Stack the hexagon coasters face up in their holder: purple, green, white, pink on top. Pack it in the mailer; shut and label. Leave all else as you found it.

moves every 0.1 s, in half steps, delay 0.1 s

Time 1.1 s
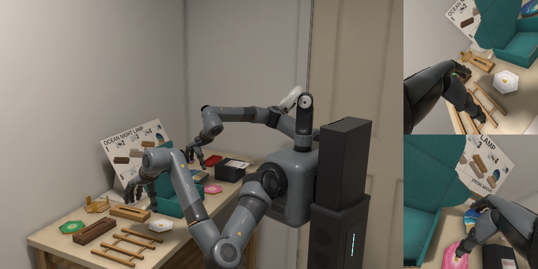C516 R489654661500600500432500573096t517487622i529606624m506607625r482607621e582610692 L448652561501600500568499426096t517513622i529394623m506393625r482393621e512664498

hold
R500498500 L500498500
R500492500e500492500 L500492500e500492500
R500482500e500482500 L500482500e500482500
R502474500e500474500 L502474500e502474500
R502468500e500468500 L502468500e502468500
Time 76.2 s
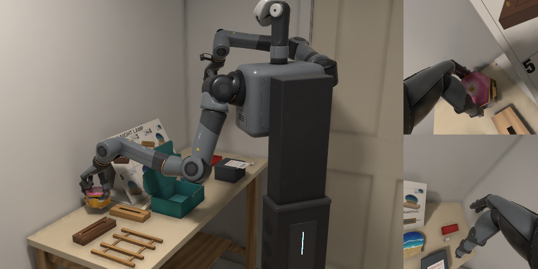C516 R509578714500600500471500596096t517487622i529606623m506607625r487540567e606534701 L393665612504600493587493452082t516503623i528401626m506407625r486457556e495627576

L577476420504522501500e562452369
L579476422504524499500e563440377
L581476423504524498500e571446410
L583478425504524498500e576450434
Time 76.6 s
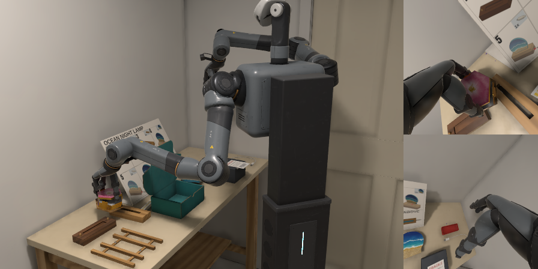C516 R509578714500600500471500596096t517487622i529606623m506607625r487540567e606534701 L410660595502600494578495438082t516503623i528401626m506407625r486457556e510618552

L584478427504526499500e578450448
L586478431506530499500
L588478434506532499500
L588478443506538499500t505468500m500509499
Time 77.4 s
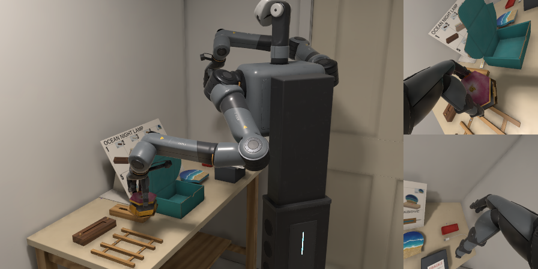C516 R509577714500600500471500596096t517487622i529606623m506607625r487540567e606534701 L446651569499600500536500407082t517503624i528401626m506408625r486457556e539597535

L540496515500564498500e474490483
L533498524502566498500e461490481
L531500534500564498500t502468500i499512502m500509500
L530504563498562500500
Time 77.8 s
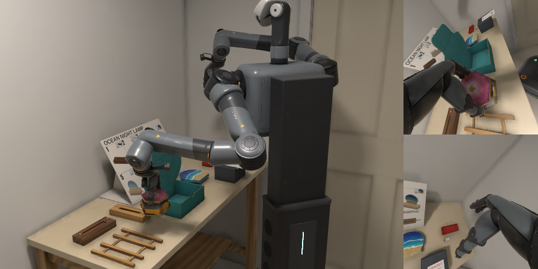C516 R509577714500600500471500596096t517487622i529606623m506607625r487540567e606534701 L455650572499600500488500401082t517503624i528401626m506407625r486457556e535596533

L530508591498556500500
L525510606496534502500
L522510612497512504500
L520510610497500506500
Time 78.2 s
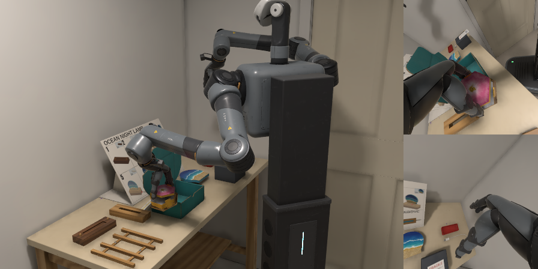C516 R509578714500600500471500596096t517487622i529606623m506607625r487540567e606534701 L461652590498600499451498413082t516503624i528401626m506407625r486457556e525598532

L522510608497498508500i500510501m500512499
L525508602499498508500e478538531
L526508592499500506500e480538533
L523508572
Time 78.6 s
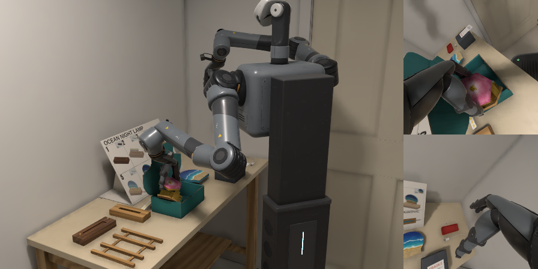C516 R509578714500600500471500596096t517487622i529606623m506607625r487540567e606534701 L466655614493600496451493413080t516501624i528402626m506407625r486457556e519606537

L518504546
L511502521
hold
hold
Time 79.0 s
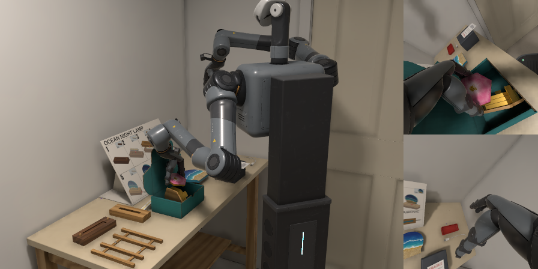C516 R509578714500600500471500596096t517487622i529606623m506607625r487540567e606534701 L470656625492600495451492413080t516501624i528402626m506407625r486457556e516610541

hold
hold
L506512503500498500500
L515526506
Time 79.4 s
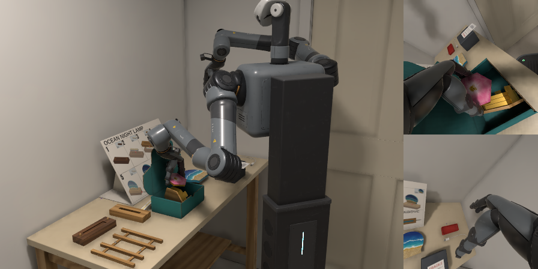C516 R509578714500600500471500596096t517487622i529606623m506607625r487540567e606534701 L470656625492600495451492413080t516501624i528402626m506407625r486457556e516610541

L515538504500498500500
L510546503e504496498
L506554501t502469500i499512502m500510499e499498496
L502570498
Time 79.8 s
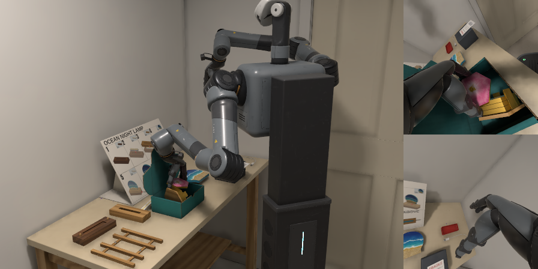C516 R510577714499600500471499596096t517487622i529606623m506607625r487540567e606534701 L472662626491599494452490413081t513504623i528404626m506408626r486457556e517610541

L502580498t508462501i500509500m500508499
L492500503501500496500i500507499
Lt512464502i500506499m500508499
L500482502503500496500t513470503i500503499m500505499r500500501
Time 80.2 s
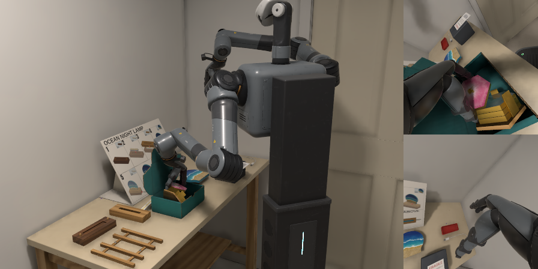C516 R510578714499600500471499596096t517487622i529606623m506607625r487540567e606534701 L472666626486599491453485413081t503507621i527411628m506409625r486457556e516610541

Lt514477504i500499499m500503499r500501502
Lt505484502i500505501m500507500
Lt499485501i500509501m500510500r500501502
Lt497484500i500510501
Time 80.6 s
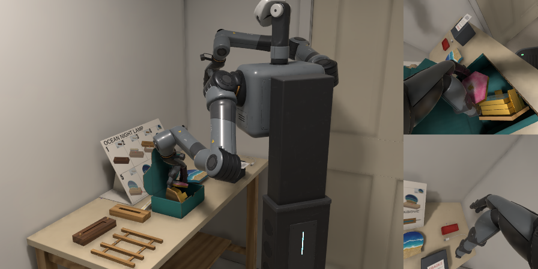C516 R509578714500600500471500596096t517487622i529606623m506607625r487540567e606534701 L471664626487599491452485413078t513499623i528404625m506404625r487458558e515610541

Lt497483500i500511501m501511500
R500494500e500490500 L498492500t498482500i500510501m501512499e502492504
R500478500e500476500 L498478500i500511501m501513499e502478504
R500462500e500464500 L500462500t500481500i500511501m501513499r500500499e500464500
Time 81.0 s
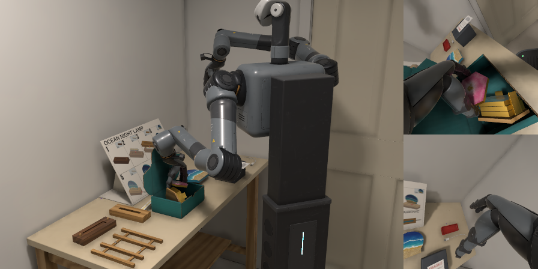C516 R509577714500600500471500596096t517487622i529606623m506607625r487540567e606534701 L472663626488599492453487413077t508499622i528406626m506404625r487458559e516609541

R502452500e500458500 L502452500t501480501i500511501m501514500e498460498
R502450500e500456498 L502450500t501479500i500512501m501514499e498460498
R500460500e500460500 L500458500t501478500i500512501m501515499r500499499e498462500
R500470500e500466502 L500468500t502477500i500513501m501516499e500462502
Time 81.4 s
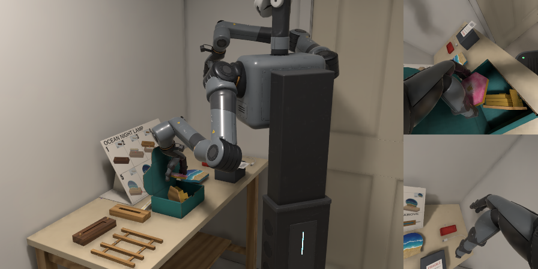C516 R509567714500600500471500596096t517487622i529606623m506607625r487540567e606525701 L472653626488599492453487413077t506499622i528407626m506404625r487458558e516601541

R500482500e500472502 L500480500t502476500i500513501m501516499e502468504
L500494500t503475500i500514501m501517499r500500499e502484502
R500500500 Li500514501m501517499
Li500513501m501517499
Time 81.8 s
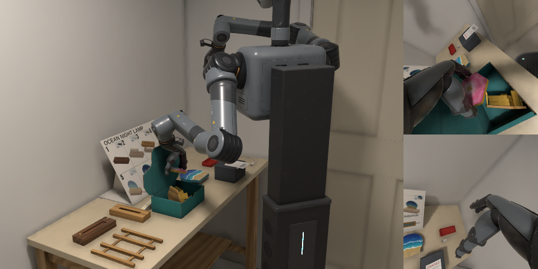C516 R509563714500600500471500596096t517487622i529606623m506607625r487540567e606519701 L472649626488599492453487413076t504498622i528407626m506404625r486457557e516594541

L500498500i500513501m501517499
Lt503476500i500513501m501517499
L506506497i500514501m501517499
L515518492500500498500i500514501m502517499
L532532498501500496500i500513501m502517499
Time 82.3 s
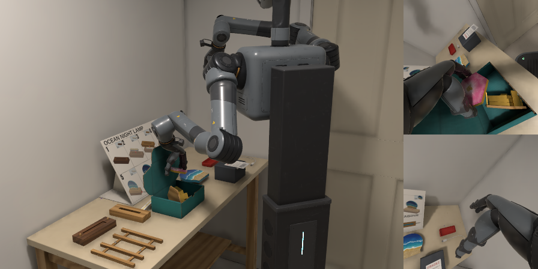C516 R509563714500600500471500596096t517487622i529606623m506607625r487540567e606519701 L472650626488599492453487413075t504498621i528407626m506404625r486457557e517594541

L552542514503502496500i500513501m502517499e515492494
L561536539505502495500i500513501m502517499e500498498
L559520565503500496500t503476501i500513501m502517499
L555504584503500496500i500513501m502517499
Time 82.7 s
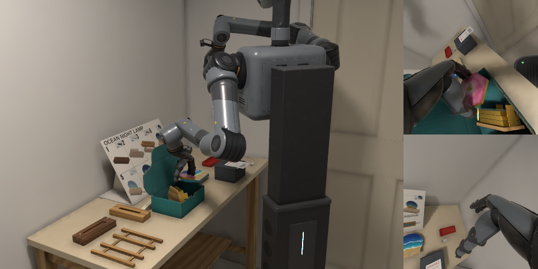C516 R509563714500600500471500596096t517487622i529606623m506607625r487540567e606519701 L482657629491599494451491413075t503498621i528407626m506404625r486457557e519594540

L550496592503500496500i500513501m502517499e482540547
L546496593504502498500i500513501m502517499e466538547
L546498593504502498500i500513501m502517499e469538556
L546512581505500495500i500513501m502517499
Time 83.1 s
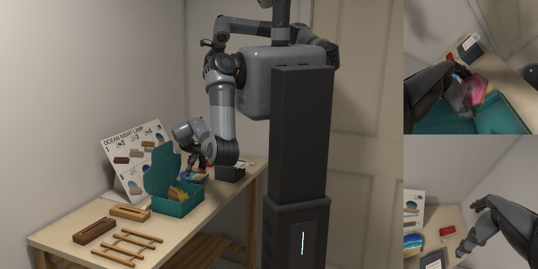C516 R509563714500600500471500596096t517487622i529606623m506607625r487540567e606519701 L493658649494600496451494413076t503498621i528407626m506404625r486457557e514602550

L550536560505500493500i500513501m502517499e491522537
L546554528505502493500i500513501m502517499e483506512
L530562496i500513501m502517499e495494493
L516562484i500513501m502517499
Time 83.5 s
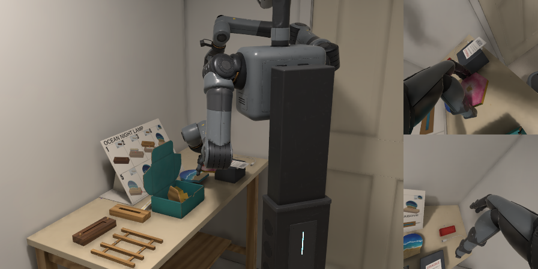C516 R509563714500600500471500596096t517487622i529606623m506607625r487540567e606519701 L504665662498600499450498414076t503498621i528407626m506404625r486457557e511607559

L506560487i500513501m502517499
L501550494i500513501m502517499
L500536500i500513501m502517499
L500526500i500513501m502517499
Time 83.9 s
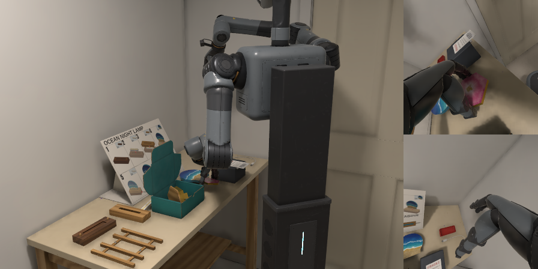C516 R509563714500600500471500596096t517487622i529606623m506607625r487540567e606519701 L506678660498600500450499414076t503498621i528407626m506404625r486457557e511607558

L500520500i500513501m502517499
L500512500i500513501m502517499
L500506498i500513501m502517499
Li500513501m502517499
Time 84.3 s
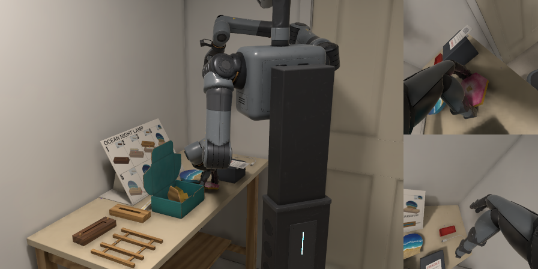C516 R509563714500600500471500596096t517487622i529606623m506607625r487540567e606519701 L506683660498600500450499414076t503498621i528407626m506404625r486457557e511607559

Li500514501m502517499
Li500514501m502517499
Li500514501m502517499
Li500514501m502517499
Lt502488501i500507501m501509500
L500498500t500499500i500501500m500501500
Lt500501500i500499500m500499500
L500496500t500501500i500498500m500498500
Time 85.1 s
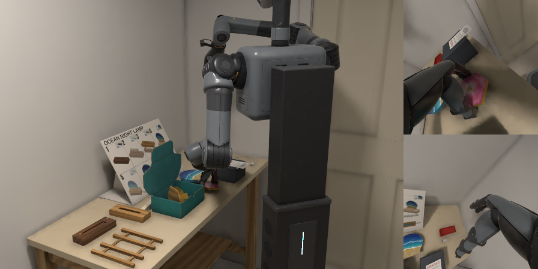C516 R509563714500600500471500596096t517487622i529606623m506607625r487540567e606519701 L506683660498600500450499414078t502500621i528407626m506404625r486457557e511607559

L500496500t500501500i500498500m500498500
L500496500t500502500i500499501m500498500
L500490500t506511500i501493499m500492500r500501504
L500478500t510514499i501492498m500492500r500502506
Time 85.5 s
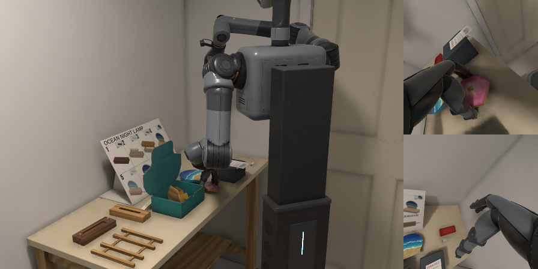C516 R509563714500600500471500596096t517487622i529606623m506607625r487540567e606519701 L506682660498600500450499414083t502502621i528403626m506400625r486457557e511607559

L500464500t512509500r500502507
L498448502t508502501i500496499r500501505e505496491
L497442504500502500500t504497502i500501500m500503500r500500504e499498494
L495448509502506502500t502496501i500501500e488500500
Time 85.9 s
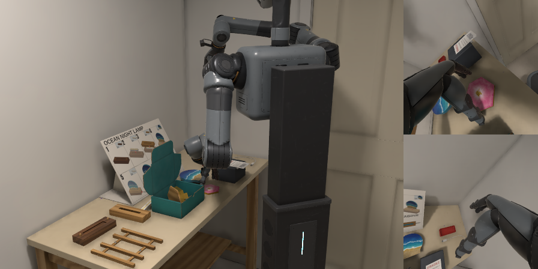C516 R509563714500600500471500596096t517487622i529606623m506607625r487540567e606519701 L506674660498600500450499414096t514514621i529395624m506393625r487460564e511606557

L489454509502510502500t502495502i500502501m500505500e478500503
L485458508500510502500t501495502i500501500m500503500
L482460502502510502500t501489503i500504501m500506501r500500499
L481462496502510502500t500497500i500502499m500504500r500500501
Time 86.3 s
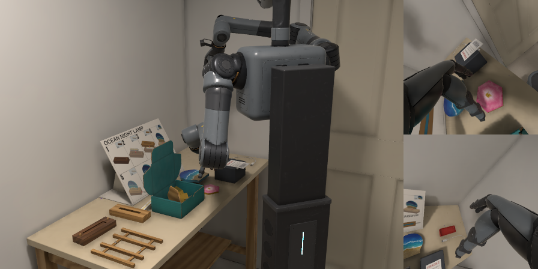C516 R509563714500600500471500596096t517487622i529606623m506607625r487540567e606519701 L503663662497600501445499417093t517508623i528400625m506398625r487459566e508606558

L478468485502510504500t500495501i500502500m500504500r500500499
L475472475502508504500t500502499i500497499m500501500r500500501
L471476465502508502500t500498499i500503499m500505499
L468480458500510502500i500503499m500504500
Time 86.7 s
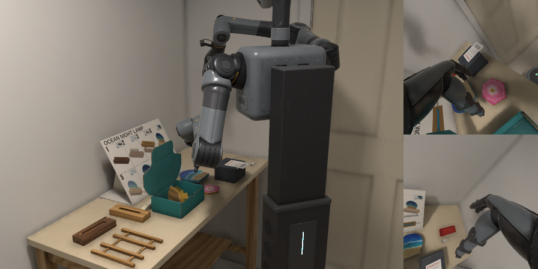C516 R509563714500600500471500596096t517487622i529606623m506607625r487540567e606519701 L498656659495600504439500421084t517502625i528402625m506402625r487459566e502603554

L465484450500510502500t500497500i500503500m500505500e489472463
L465488444502510502500i500501500m500502500
L464492438502510502500t500490501i500506501m500505500r500500498
L465494434500510502500t500499500i500502500m500502500r500501500
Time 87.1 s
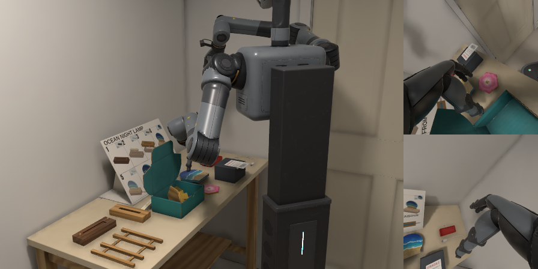C516 R509563714500600500471500596096t517487622i529606623m506607625r487540567e606519701 L491652648494600506433500426077t517500624i528406625m506408625r487460567e500597546

L467498432500508502500t500498499i500504500m500505500
L467500432502508502500t500500499m500505500r500500501
L467500434502510504500t500497500i500503500m500505500
L471500433501510504500t500495500i500504500m500504500e514462470
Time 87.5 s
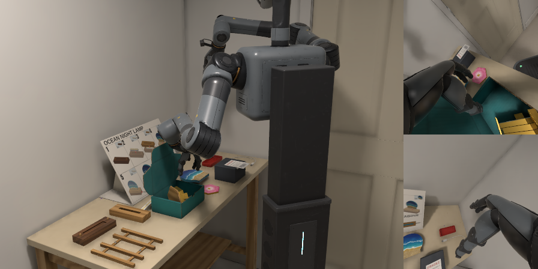C516 R509563714500600500471500596096t517487622i529606623m506607625r487540567e606519701 L483651633493599508428500430067t517496624i527411625m506413625r487460567e500587536

L473502433500510502500m500505500
L476504435500508502500t500496500i500504500
L479504442t500496500i500504500m500502500
L482502454500502500500i500504500
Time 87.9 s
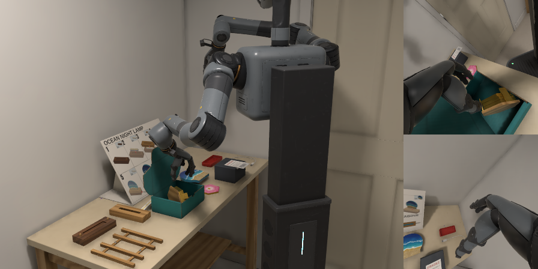C516 R509563714500600500471500596096t517487622i529606623m506607625r487540567e606519701 L477652619491599510423499436058t517491624i527415625m506419625r487460567e504578529

L488502471t500494500m500503500r500500499
L497502488t500487499i500505500m500507499r500500497
L500500498t499500500i500501500m500499500r500500501
Lm500497500r500500501
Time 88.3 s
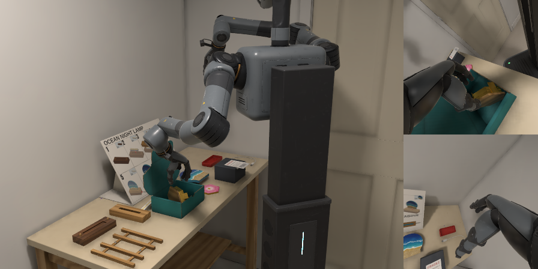C516 R509563714500600500471500596096t517487622i529606623m506607625r487540567e606519701 L474652612491599510423500436046t517484624i527419625m506422624r487460566e506575527

hold
Lt500503500
hold
hold
L496506499498506498500
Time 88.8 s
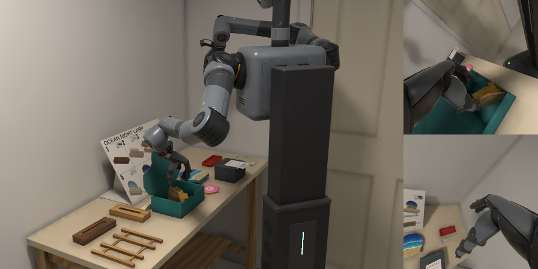C516 R509563714500600500471500596096t517487622i529606623m506607625r487540567e606519701 L474652612491599510423499436051t516487624i527419625m506419624r487460567e505575527

L494510497496512497500
L490514497496514497500
L489518495494514497500
L494526497496510497500
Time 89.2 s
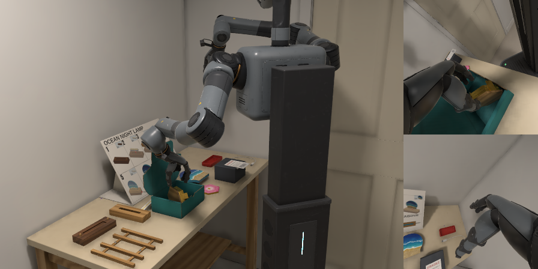C516 R509563714500600500471500596096t517487622i529606623m506607625r487540567e606519701 L473654611493599508418499442052t516488624i527419625m506419624r487460567e501576529

L498534498t500497500i500502500m500502500
L500530500t501494500i500503500
L502526500t500498500i500502500
L500522502t500497500i500502500m500502500
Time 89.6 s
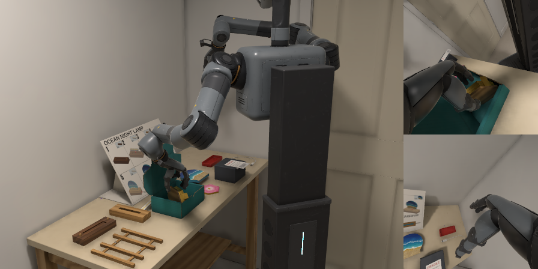C516 R509563714500600500471500596096t517487622i529606623m506607625r487540567e606519701 L472660611495600506416500446048t517485624i526421625m506421624r487460567e497578531

L498520500t501488498i499507499m500507499r500500498
L500512500t500499500i500501500m500501500r500499500
L500504500i500500499m500501500r500500501
Li500498500m500499501r500500501
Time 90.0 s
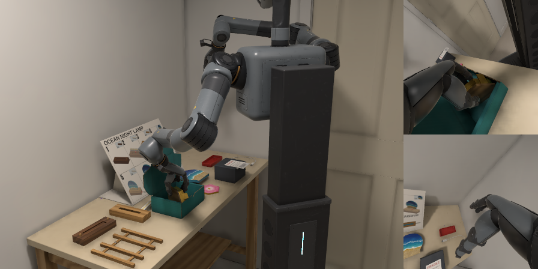C516 R509563714500600500471500596096t517487622i529606623m506607625r487540567e606519701 L472665611495600507416500446035t517477623i526426624m506425624r487460566e497580532

hold
Lt500497500i500502500m500502500
Lt500491500i499508500m500508500
Lt500488500i499511500m500512500
